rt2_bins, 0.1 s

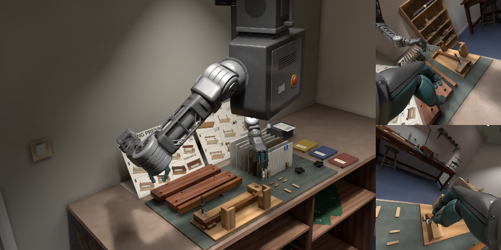R 88 -172 142, -16 14 -98, -65 73 21, 0, tips 14 38 124, 25 54 126, 6 48 124, -10 42 58. L 362 245 203, 0 0 -100, 59 81 0, 27, tips 15 -25 125, 24 -67 125, 6 -68 125, -10 -40 66. Base. Camera -661 1316 1059, 57 -72 -39, -80 -60 -6

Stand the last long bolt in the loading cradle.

0 130 135 126 130 131 122 255 128 128 128 128 128 128 128 128 128 128 128 128 128 128 128 128 128 128 183 128 128 128 128 128 128 128 128 128 128 128 128 128 128 128
